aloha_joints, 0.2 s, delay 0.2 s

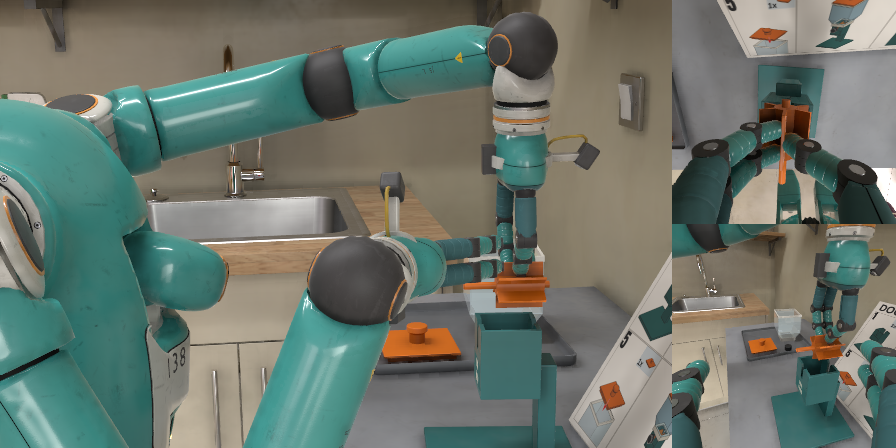R joints 29 14 7 134 74 -82 67, 388 -46 279, 35 92 -17, 94 -34 7, 126, tips 0 -75 146, 12 74 147, -12 74 147. L joints 102 36 -69 72 -85 101 -37, 519 64 239, 2 5 -100, -10 -99 -6, 0, tips 0 6 145, 12 -8 146, -12 -8 146. Torso joints 487. Base. Camera 232 -974 529, 8 97 -22, 100 -9 -2
[1.785, 0.628, -1.202, 1.263, -1.482, 1.765, -0.652, 0.00, 0.000, 0.006, 0.145, 0.012, -0.008, 0.146, -0.012, -0.008, 0.146, 0.500, 0.242, 0.114, 2.347, 1.292, -1.431, 1.175, 1.00, 0.000, -0.075, 0.146, 0.012, 0.074, 0.147, -0.012, 0.074, 0.147, 0.487, 0.000, 0.000, 0.000]

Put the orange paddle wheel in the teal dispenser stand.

[1.768, 0.648, -1.202, 1.326, -1.480, 1.760, -0.623, 0.00, 0.000, -0.013, 0.135, 0.012, 0.007, 0.139, -0.012, 0.008, 0.139, 0.499, 0.242, 0.114, 2.346, 1.293, -1.431, 1.175, 1.00, 0.000, -0.075, 0.146, 0.012, 0.074, 0.147, -0.012, 0.074, 0.147, 0.487, 0.000, 0.000, 0.000]
